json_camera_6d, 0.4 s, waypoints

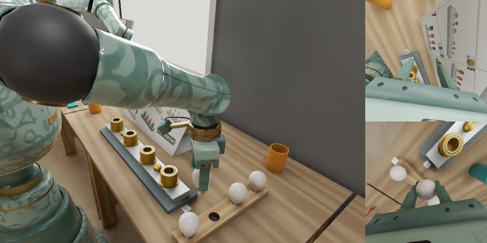R 45 134 556, -1 88 47, -9 -47 88, 45. L -221 -122 946, -1 88 48, 99 -4 11, 61. Base. Camera 1298, 2 -88 -48
{"right": {"position": [0.045, 0.134, 0.556], "rotation": [-0.996, 0.036, -0.081, -0.088, -0.474, 0.876], "gripper": 0.045}, "left": {"position": [-0.221, -0.122, 0.946], "rotation": [-0.118, -0.474, 0.873, 0.993, -0.045, 0.110], "gripper": 0.061}, "base": [0.000, 0.000, 0.000]}

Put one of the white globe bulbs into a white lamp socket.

{"right": {"position": [-0.019, 0.081, 0.594], "rotation": [-0.866, 0.228, -0.444, -0.499, -0.421, 0.757], "gripper": 0.042}, "left": {"position": [-0.220, -0.122, 0.946], "rotation": [-0.119, -0.471, 0.874, 0.993, -0.042, 0.113], "gripper": 0.061}, "base": [0.000, 0.000, -0.001]}
